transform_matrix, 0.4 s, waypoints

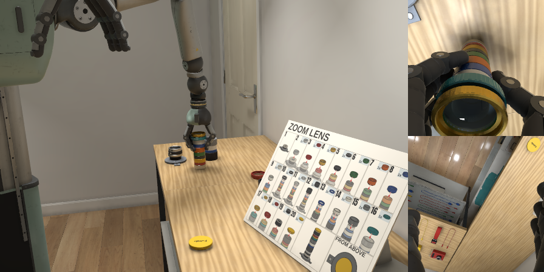R 515 45 1348, 0 0 -100, 0 100 0, 126, tips 0 -75 145, 23 74 147, 0 74 147, -23 74 147. L 28 685 942, 0 -1 -100, 75 66 -1, 36, tips 0 24 144, 23 -17 145, 0 -30 147, -23 -19 145. Base. Camera 1231 -270 1363, -75 61 -24, 64 77 -5
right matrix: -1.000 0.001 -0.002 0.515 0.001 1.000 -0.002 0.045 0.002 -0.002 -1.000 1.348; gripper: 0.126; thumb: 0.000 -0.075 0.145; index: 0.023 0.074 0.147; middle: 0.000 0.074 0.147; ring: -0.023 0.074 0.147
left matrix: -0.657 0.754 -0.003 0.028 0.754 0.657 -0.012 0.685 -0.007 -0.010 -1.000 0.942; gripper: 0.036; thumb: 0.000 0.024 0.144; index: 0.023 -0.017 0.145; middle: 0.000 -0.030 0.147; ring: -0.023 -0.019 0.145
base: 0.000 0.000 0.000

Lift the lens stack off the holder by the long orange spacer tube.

right matrix: -1.000 0.001 -0.001 0.515 0.001 1.000 0.000 0.045 0.001 0.000 -1.000 1.348
left matrix: -0.663 0.749 -0.001 0.029 0.748 0.663 -0.015 0.684 -0.010 -0.010 -1.000 0.939; gripper: 0.022; thumb: 0.000 0.002 0.136; index: 0.023 -0.011 0.142; middle: 0.000 -0.006 0.139; ring: -0.023 -0.010 0.142
